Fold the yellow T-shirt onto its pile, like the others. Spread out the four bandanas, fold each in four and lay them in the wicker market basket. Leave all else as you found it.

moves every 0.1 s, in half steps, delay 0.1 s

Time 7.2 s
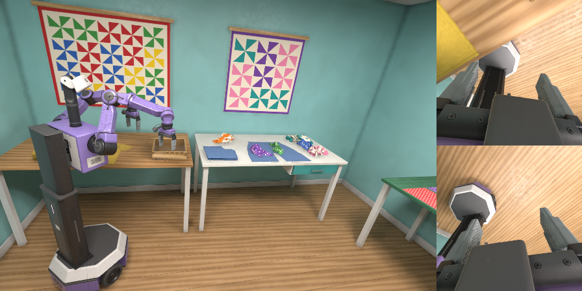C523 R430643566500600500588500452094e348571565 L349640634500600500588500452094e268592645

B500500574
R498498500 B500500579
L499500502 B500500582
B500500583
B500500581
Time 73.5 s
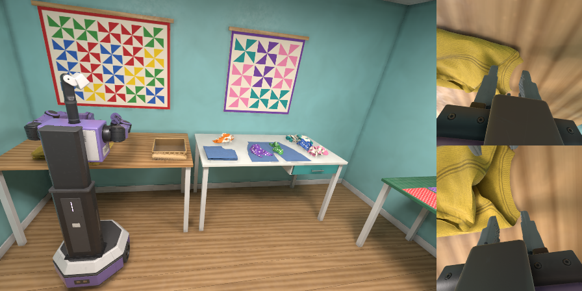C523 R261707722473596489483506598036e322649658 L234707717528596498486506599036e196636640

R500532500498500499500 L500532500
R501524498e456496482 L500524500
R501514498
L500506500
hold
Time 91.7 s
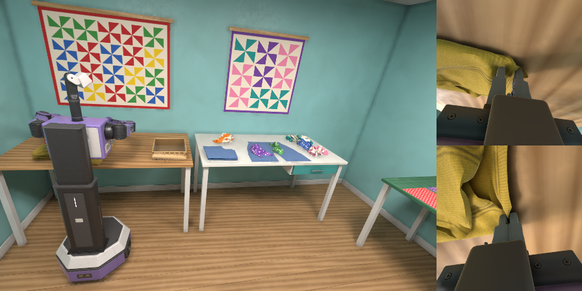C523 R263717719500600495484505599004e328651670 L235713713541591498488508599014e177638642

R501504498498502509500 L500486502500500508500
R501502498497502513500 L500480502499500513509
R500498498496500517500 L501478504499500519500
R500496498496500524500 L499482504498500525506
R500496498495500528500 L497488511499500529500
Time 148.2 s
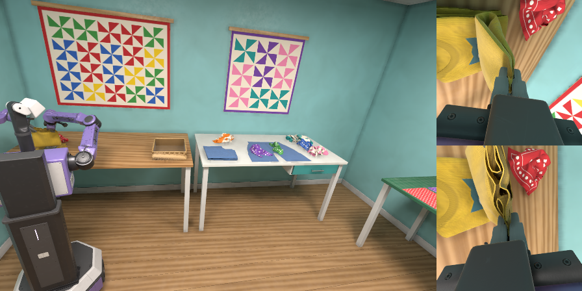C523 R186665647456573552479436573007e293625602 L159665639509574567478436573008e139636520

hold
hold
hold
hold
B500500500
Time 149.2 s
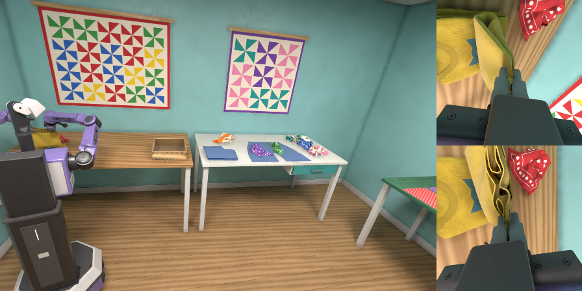C523 R186666646456573553479434573007e293625602 L159666638509573568479435573008e138636519

R504534483514502505500 L502534483514502505500
R507540478517502504500 L503540481518502506500
R506546474518502506500 L505546478520502505500
R506546474520502505500e496492493 L506548476520504505500
R506548474520502505500e493496496 L506548474520504505500
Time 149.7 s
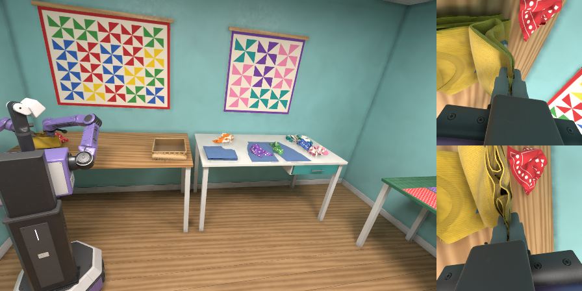C523 R187676641454563562483425564007e294622600 L159676634507563577483425563008e132641511

R506548474517502504500e489498497 L506546474518502506500
R508548473516502504500e486498495 L508548473517500504500
R508546473516502504500e485502498 L508548473516500504500
R508546473516500504500 L508548473516500504500
R508548473516500504500 L508548475516502504500
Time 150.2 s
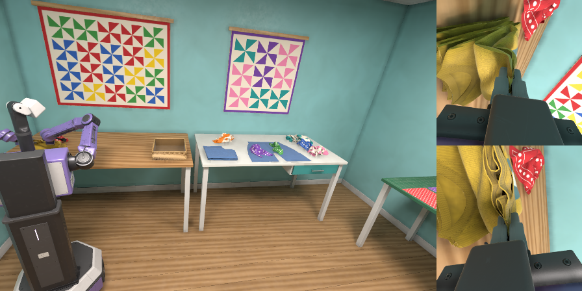C523 R189685636453554570486417555007e292622599 L160685629506554584485417554008e128645505

R506550476516500504500 L508550475516502504500
R507550478516500504500 L507550478516500504500
R505548480513500503500 L505544480513500503500
R504542483513500503500 L504540484513500503500
R503534489 L505532488509500504500
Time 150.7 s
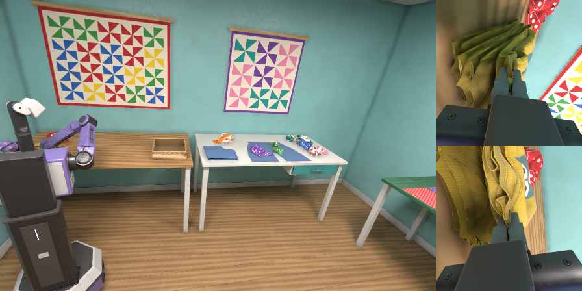C523 R190696631451544576488411544007e285625599 L162696623505544590488411544008e125656499

R504526491507500502500 L502526491507500502500
R503516495504500501500 L501516496504500501500
hold
hold
hold
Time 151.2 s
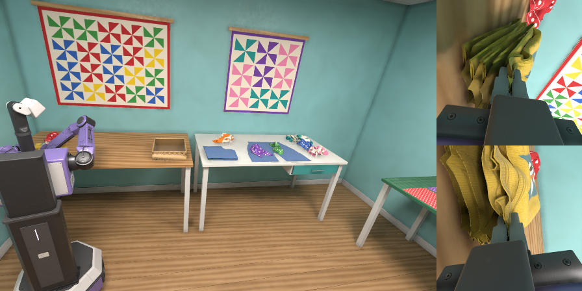C523 R190699629450539578490409540008e283627600 L163699622505539592489409540008e124660498

hold
hold
R500506502
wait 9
R501500504495502497500 L499500504496500501500
R501494506493504498500 L498492507494502500500
R500482508491504498500 L497482513492504500500
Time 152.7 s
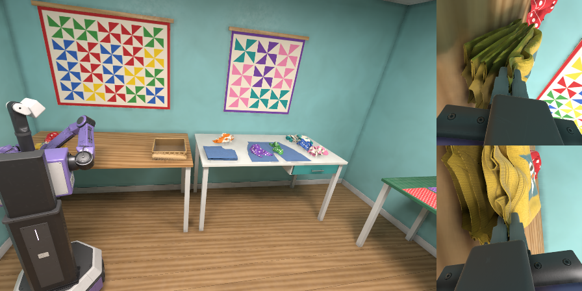C523 R190699629451541577489409541008e283626599 L163699622505541591489409541008e124659498

R501472512489506497500e518490499 L498472517489504499500
R500462516486506495500 L497462521487506499500
R501456518484508496500 L498454525485506500500
R501450520484508496500 L497450528485508498500
R499448521485508498500 L497448530485508498500
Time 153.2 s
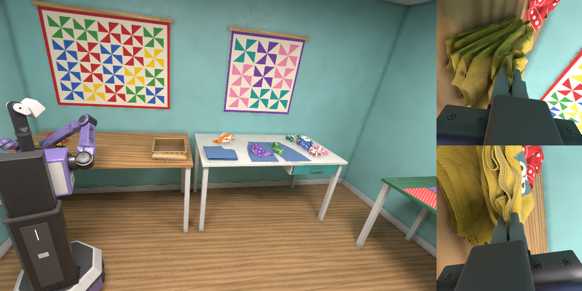C523 R190692632456548575489414549007e287624599 L162692626509548587490413549008e126651501

R500450525485508498500 L498450532487506497500
R499452527487506497500 L498452533487506499500
R501454529487506499500 L499454535487506499500
R501456529489506499500 L499452535489506499500
R501456529487506499500e509502504 L501454537489506497500
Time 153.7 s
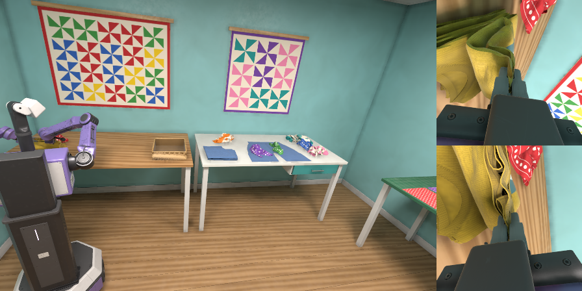C523 R190680638461558572491420559007e291620597 L161680634514557581492420559008e132640509

R499456529487506499500e505504505 L501458535489506497500
R501468520487508499500e503504503 L503468526489508499500
R504482507491508498500 L503482512489508499500
R505506486500506498500 L506506490498506500500
R505524472506502500500 L506524474506502500500
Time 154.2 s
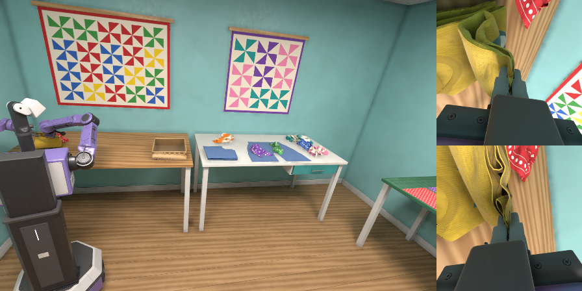C523 R191674642465564569493425566007e292621598 L162674639519563575493424565008e134639515

R504538466513500501500 L505540464513500501500
R504544466513498503500 L501544463513498501500
R502548468515498500500 L502548467513498501500
R501550471513498503500e476502496 L500550469513498503500
R501550473515498500500e472506497 L501552471513500503500
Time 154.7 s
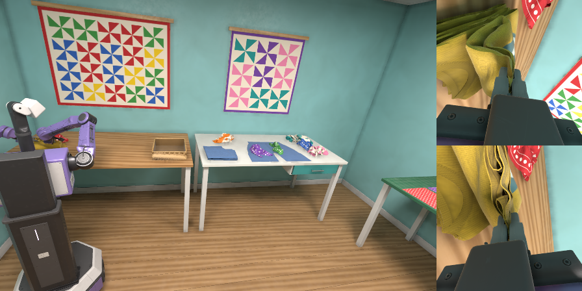C523 R191683635464557574493419558007e289619595 L162683632518556581493419558008e131642508

R499550473515498502500e468510498 L501552471515500502500
R500552475515500502500 L499552473515500500500
R500552475515500502500 L500552475515500500500
R499546480513500501500 L501546479515500502500
R500540484513500501500 L500540485513500503500
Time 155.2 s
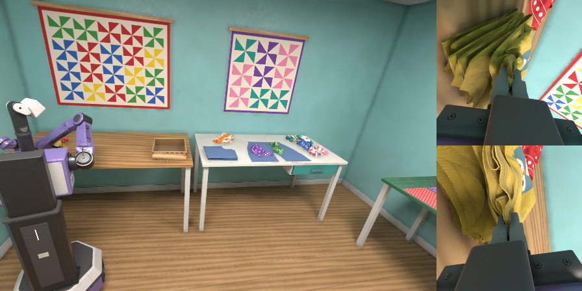C523 R191694630463547580494413549007e282621594 L162694626517547587494413549008e127648502

R501532489509500502500 L499530490511500501500
R502524491506500500500 L498524492
R501516496 L499516496502500501500
R501512498
hold
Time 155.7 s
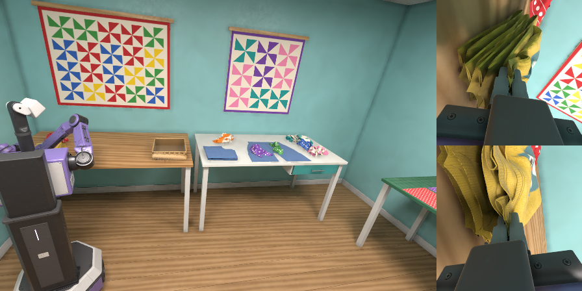C523 R191699627462541583495410542007e276622592 L163699624517541590495410542008e124657498

hold
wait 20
R500500506 L498500507
R499492511496500499500 L497492511496500501500
R497482519494500500500 L496482517494500500500
R496470526492500500500e528496513 L494472524492500500500
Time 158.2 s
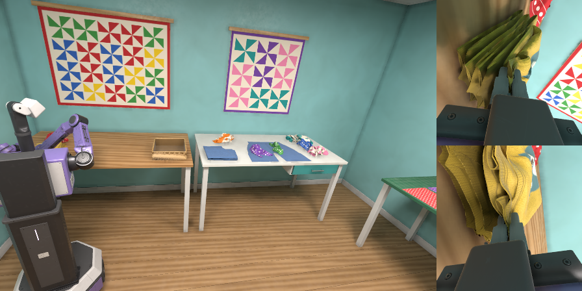C523 R191699628462543582494410544007e277622593 L162698625517542589495410543008e125655500

R494460534490500501500 L494462533489498499500
R493454539489498499500 L493454539489498499500e523440535
R492450541489498499500 L494448541489498499500
R492448541489498499500 L491448539490498501500
R492448541489498499500 L491446539490498501500
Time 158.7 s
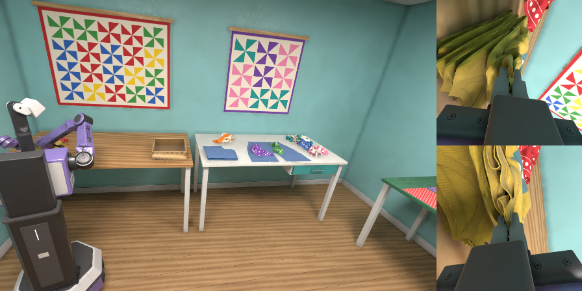C523 R190691635462548579493413550007e283621595 L161691631517548586493413550008e129645505

R492448541489498499500 L491448539489498499500
R492448541490498501500 L494448541489498499500
R492448541490500501500e518504512 L494448541489498499500
R494450541490500501500e514508513 L493448539489498499500
R494450543489500499500 L491448539491498498500
